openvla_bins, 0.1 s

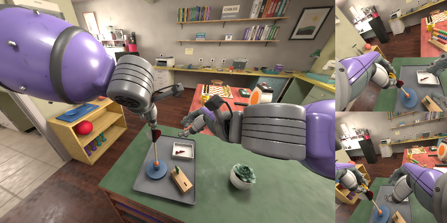R 53 54 361, -63 48 61, 35 -53 77, 34, tips 15 22 124, 24 71 125, 6 71 125, -10 40 66. L -52 45 393, 14 79 60, 33 54 -78, 9, tips 16 -33 124, 24 -57 126, 5 -57 125, -11 -43 56. Base. Camera 1311, 0 -85 -53

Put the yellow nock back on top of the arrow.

128 128 128 128 128 128 91 128 128 128 128 128 128 128 128 128 128 128 128 128 129 129 128 128 128 0 128 128 128 128 128 128 128 128 128 128 128 128 128 128 128
